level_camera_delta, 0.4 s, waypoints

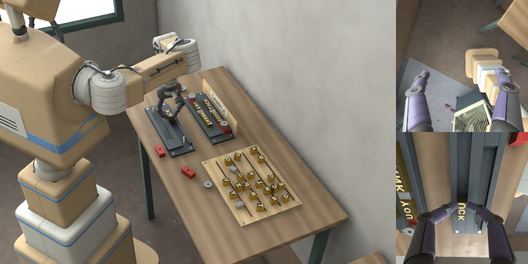R -104 1204 1400, 0 100 0, -92 0 -40, 16, tips 0 -17 145, 0 16 146. L -558 963 1576, 0 100 0, 85 0 -52, 126, tips 0 75 146, 0 -74 147. Base. Camera 1239, 0 68 73, 100 0 0

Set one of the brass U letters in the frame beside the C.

R499505503500500500485t500512495i500481492 L500500500 B500500500
